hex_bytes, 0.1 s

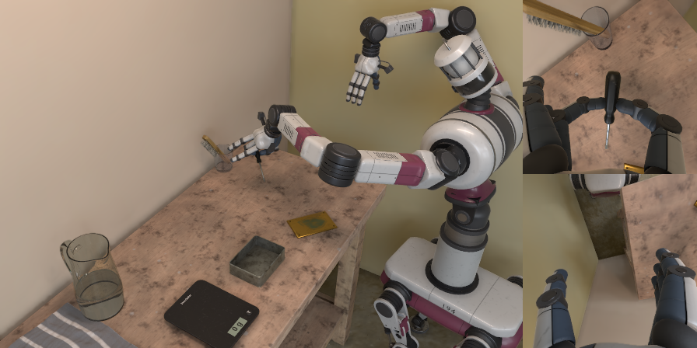R 375 841 1698, 0 100 0, -67 0 -74, 126, tips 0 -75 145, 23 74 147, 0 74 147, -23 74 147. L -21 987 1512, -36 86 37, 90 22 36, 12, tips 0 18 129, 23 -94 136, 0 -13 131, -23 -94 137. Camera 1144, 0 58 82, 100 0 0

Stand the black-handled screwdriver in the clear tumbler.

80080180080080080000080080080080080080080080080080080080088B7B57DD858887754FFF800800800800800800800800800800800800
